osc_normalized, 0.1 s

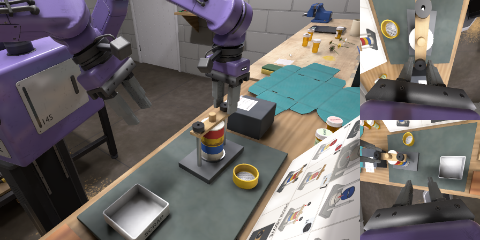R 428 -68 213, 37 20 -91, -5 -97 -24, 40. L 571 108 154, 0 0 -100, -88 48 0, 35. Base. Camera 685 -425 457, -35 77 -54, 92 38 -6

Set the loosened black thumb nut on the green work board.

[0.000, 0.000, 0.000, 0.000, 0.000, 0.000, 0.15, 0.003, -0.005, 0.002, 0.000, 0.000, -0.304, 0.25, 0.000, 0.000, 0.000]
